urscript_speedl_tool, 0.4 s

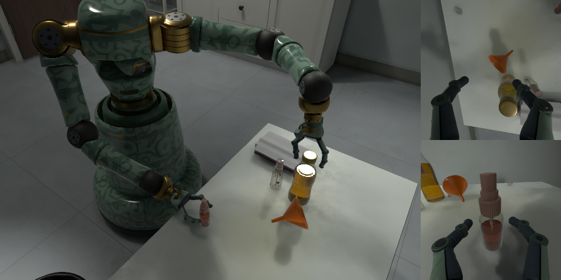R -20 688 518, 85 14 -51, -52 0 -86, 45, tips 0 -29 96, 0 28 97. L 230 507 533, 2 95 -32, -67 25 70, 55, tips 0 33 96, 0 -33 97. Camera 730, 0 64 77, 100 0 0

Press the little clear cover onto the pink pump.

speedl(in_tool([0.000, 0.000, 0.000, 0.00, 0.00, 0.00]), a=5) # right
rq_move(114) # right
set_thumb([0.000, 0.000, 0.000]) # right
set_index([0.000, 0.000, 0.000]) # right
speedl(in_tool([-0.139, 0.062, -0.054, -0.30, -0.29, 0.62]), a=5) # left
rq_move(85) # left
set_thumb([0.000, 0.000, 0.000]) # left
set_index([0.000, 0.000, 0.000]) # left
